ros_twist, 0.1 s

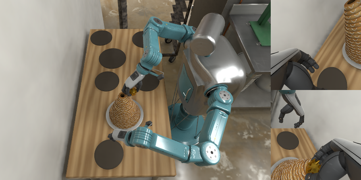R 504 129 1165, -1 0 -100, 95 32 -1, 29, tips 15 24 125, 21 68 125, 4 69 125. L 592 343 1083, 0 0 -100, -87 50 0, 55, tips 15 -12 125, 21 -81 126, 4 -82 125. Base. Camera 575 629 1976, -9 -53 -84, -99 15 1

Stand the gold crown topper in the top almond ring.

right_twist: {linear: {x: 0.138, y: -0.038, z: -0.009}, angular: {x: -0.02, y: -0.05, z: 0.24}}
right_gripper: {position: 0.014}
right_thumb: {thumb_x: 0.000, thumb_y: 0.000, thumb_z: 0.000}
right_index: {index_x: 0.000, index_y: 0.000, index_z: 0.000}
right_middle: {middle_x: 0.000, middle_y: 0.000, middle_z: 0.000}
left_twist: {linear: {x: 0.000, y: 0.000, z: 0.000}, angular: {x: 0.00, y: 0.00, z: 0.00}}
left_gripper: {position: 0.055}
left_thumb: {thumb_x: 0.000, thumb_y: 0.000, thumb_z: 0.000}
left_index: {index_x: 0.000, index_y: 0.000, index_z: 0.000}
left_middle: {middle_x: 0.000, middle_y: 0.000, middle_z: 0.000}
cmd_vel: {linear: {x: 0.000, y: 0.000}, angular: {z: 0.00}}
